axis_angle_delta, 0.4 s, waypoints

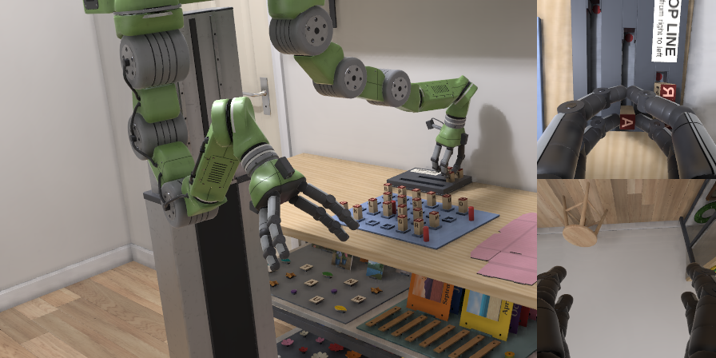R 566 -238 1083, 71 0 -71, 0 100 0, 126, tips 18 -74 147, 18 74 147, -18 74 147, -18 -74 147. L 27 769 857, -26 -1 -96, -7 100 1, 0, tips 18 6 146, 18 -7 146, -18 -14 146, -18 17 146. Base. Camera 1406 -957 1518, -76 58 -28, 63 77 -10

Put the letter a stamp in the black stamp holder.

right position: 0.0 0.0 0.0; rotation: 0.99 0.12 -0.01 0.2
left position: 0.0 0.0 -0.3; rotation: 0.98 -0.07 -0.21 0.2; thumb: 0.0 -0.1 -0.1; index: 0.0 0.3 -0.1; middle: 0.0 0.6 -0.2; ring: 0.0 -0.6 -0.2
